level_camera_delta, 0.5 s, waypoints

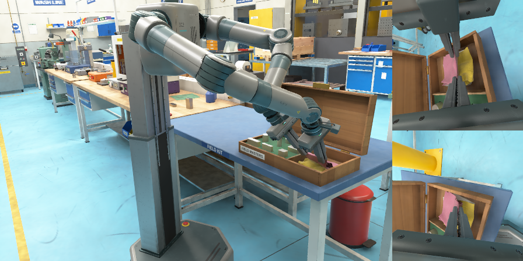R 452 489 1139, 38 84 38, -72 53 -45, 4. L 406 486 1213, 61 79 -5, -72 53 -45, 2. Base. Camera 566, -2 30 96, 100 5 0

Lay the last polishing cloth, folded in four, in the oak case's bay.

R493517496500500500496 L493518496500500500502 B500500500
